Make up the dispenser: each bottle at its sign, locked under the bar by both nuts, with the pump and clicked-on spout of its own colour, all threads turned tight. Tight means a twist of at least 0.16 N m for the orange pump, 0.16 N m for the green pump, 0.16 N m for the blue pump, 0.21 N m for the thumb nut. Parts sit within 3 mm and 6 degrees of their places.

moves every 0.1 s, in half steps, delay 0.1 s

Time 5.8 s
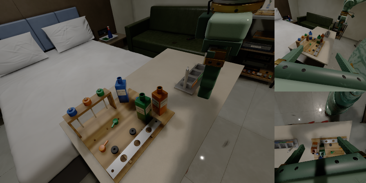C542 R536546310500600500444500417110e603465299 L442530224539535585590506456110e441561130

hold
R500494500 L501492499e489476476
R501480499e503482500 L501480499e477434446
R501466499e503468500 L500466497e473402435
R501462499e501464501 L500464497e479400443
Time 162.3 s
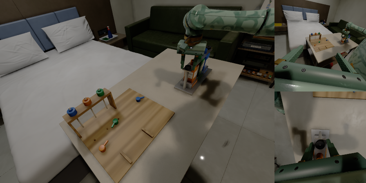C542 R554591387501600500404501527042e615538349 L497522199475535590597506525110e561538111

R500496500500392500500e494518492
R500496500500392500500
R500496500499392499500e493516493
R500496500499390499500
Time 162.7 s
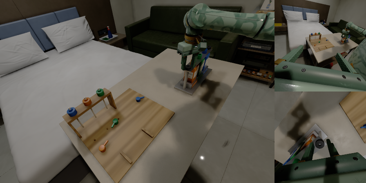C542 R554591387500600500408501460042e614541348 L497522199475535590597506525110e561538111

R500496500500390500500e491516492
R500496500500392500500
R500496500500392500500e491516492
R500496500500392500500
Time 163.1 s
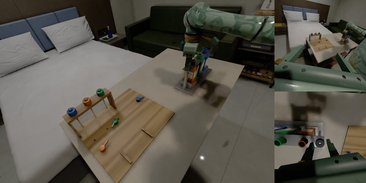C542 R554590387500600500473500404042e612544346 L497522199475535590597506525110e561538111

R500496500500392500500e490518493
R500496500501392499500
R500496500501392499500e487520491
R501496501501390499500
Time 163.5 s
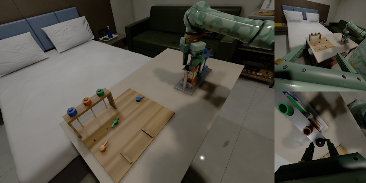C542 R553589387500600500540500408042e611547345 L497522199475535590597506525110e561538111

R501496501499390499500e487518491
R503496500499392499500
R500496500500392500500e499502499
R500496500500392500500
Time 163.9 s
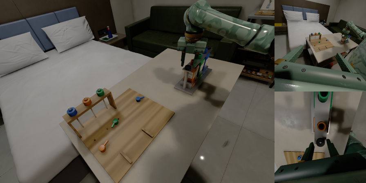C542 R554588387500600500596499474042e608550343 L497522199475535590597506525110e561538111

R500496500500392500500e502496504
R500494500500394500500
R500478500500426500500
R499458499500468500500
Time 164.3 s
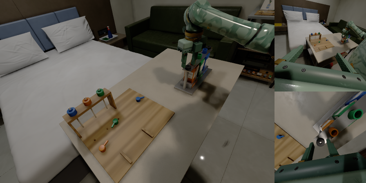C542 R553586387500600500591500542042e608549344 L497522199475535590597506525110e561538111

R488438495503492500500
R470426489503496500510
R440440480506490503500
R411466473510484504500
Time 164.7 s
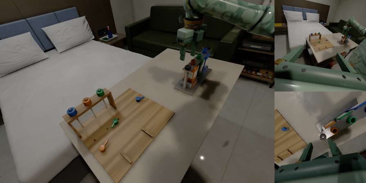C542 R549574386500600502589499546052e610540350 L497522199475535590597506525110e561538111

R395490469516480506500e439508525
R391502468519478509500e433526514
R391506468520478513500e432534506
R391508468520478516500e432534500
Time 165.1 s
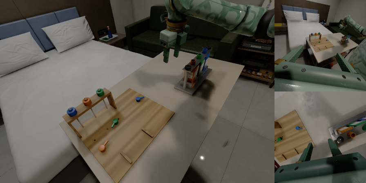C542 R525572379493599515580496560052e596541357 L497523199475535590597506525110e561538111

R388508468520478516500e432532497
R387508467521478519500e432530492
R387508467519476520500e434530489
R387508467518476522500e437528486
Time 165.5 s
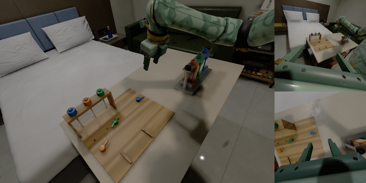C542 R504574373481595526571495570052e585545357 L497522199475535590597506525110e561538111

R387508464515476522500e440524486
R385506462514476523500e441520484
R387508464511476524500e443518483
R388508462508476524500e443516480
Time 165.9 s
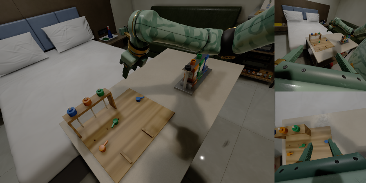C542 R481576366463587531559496581052e572549355 L497522199475535590597506525110e561538111

R391510462506478520500e440514477
R398508463505482515500e435510476
R415508468502488510500e440508477
R435506476500494506500e450506478
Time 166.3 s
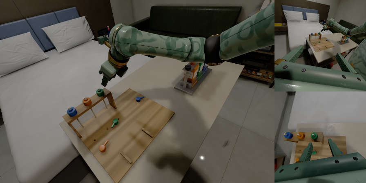C542 R459578359449581529547498588052e558552350 L497522199475535590597506525110e561538111

R463504485
hold
hold
hold
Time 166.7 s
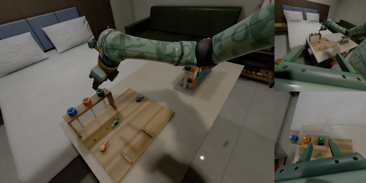C542 R452579356447580528546499589052e551552347 L497522199475535590597506525110e561538111

R490520507
R479542514
R475554515
R475552512500498503500
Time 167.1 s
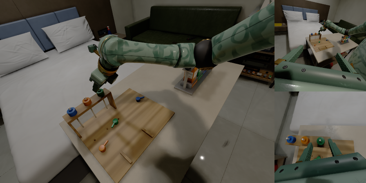C542 R449586358447580528546499589052e549553346 L497522199475535590597506525110e561538111

R479544511
R483534509
R490518505500500500500
R499506501
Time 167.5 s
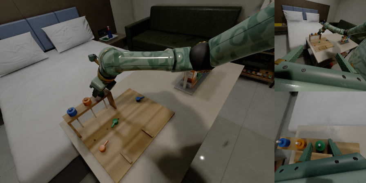C542 R445593360447580528545499589052e547553345 L497522199475535590597506525110e561538111

hold
R501498499500500500460
R500498500500500500460
R500500500500500500460
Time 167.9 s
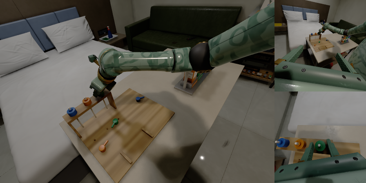C542 R445593360447580528545499589032e547554344 L497522199475535590597506525110e561538111

R500500500500500500490
R500500500500500500490
R500500500500500500490
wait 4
R500478500e499500499
R500454500e497494503
R501430501e493486510
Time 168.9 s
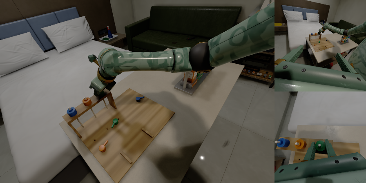C542 R445590360447580528545499589031e547553344 L497522199475535590597506525110e561538111

R503418500e489480515
R501414501e485478513
R501414501e484476512
R504414501e482476513
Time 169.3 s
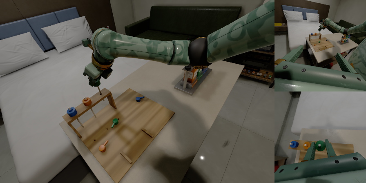C542 R445576360447580528545499589031e545550347 L497522199475535590597506525110e561538111

R513414504e488474516
R543426515e518478528
R573438527e551482539
R598462533e577494538
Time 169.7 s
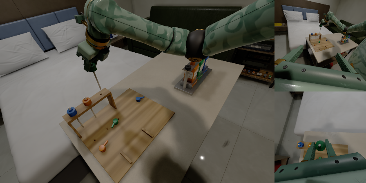C542 R451557362446580528545500589031e548544353 L496522199475535590597506525110e561538111

R606480535e589506527
R609492538e592518512
R609496538e588526496
R609498538500504497500e583528487
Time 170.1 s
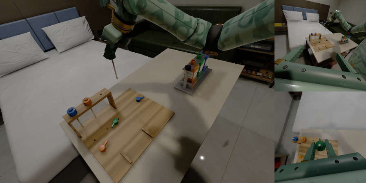C542 R473553369446580527545500589031e566548355 L497522199475535590597506525110e561538111

R609500538500508497500e580526481
R601500538501520499500e569522482
R592500536500532500500e557516482
R582502532499540499500e548510487
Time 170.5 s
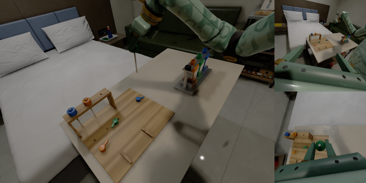C542 R494552377449579532553500585031e581553351 L497522199475535590597506525110e561538111

R575502531499540499500e539504490
R572502528501540499500e535502491
R572502528501542499500e534502490
R572502528500542500500e534500490
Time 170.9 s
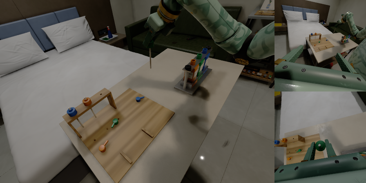C542 R510552382460580545574500567031e588554349 L497522199475535590597506525110e561538111

R572504528499542499500e532500492
R573504527499540499500e531498490
R573502527500540500500e531498490
R572502525500540500500e537490496
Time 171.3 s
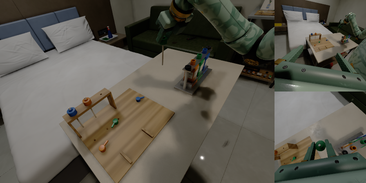C542 R523552387473580554589500546031e593554347 L497522199475535590597506525110e561538111

R570502524500540500500e548472506
R573504524499540499500e554462509
R573504524499540499500e554456509
R572504522500540500500e545464504
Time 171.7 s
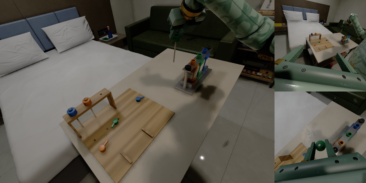C542 R538553392489580559598500518031e603549347 L497522199475535590597506525110e561538111

R572502522500540500500e534476499
R572504522500540500500
R572504522501540499500
R575504522501538499500
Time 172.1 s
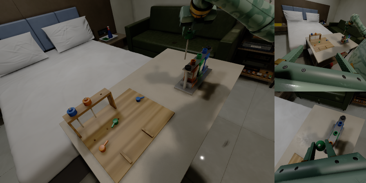C542 R555554398508580559599501486031e613543347 L497522199475535590597506525110e561538111

R577504522500534500500e525494485
R570502521500522500500e517508478
R555502518500512500500e512516475
R529502510
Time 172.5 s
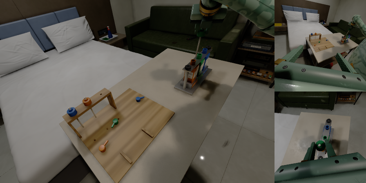C542 R570554402520580556594500466031e617544342 L497522199475535590597506525110e561538111

R510500504
hold
hold
R508500518
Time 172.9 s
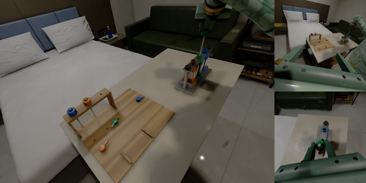C542 R573555403521580556594500465031e617545341 L497522199475535590597506525110e561538111

R514502538
R516502545501500499500
R514504540
R511514529
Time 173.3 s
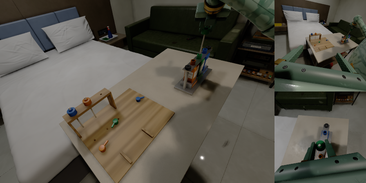C542 R575555410522580556594500465031e615546342 L497522199475535590597506525110e561538111

R508530515
R503552506
R500570500
R500584500
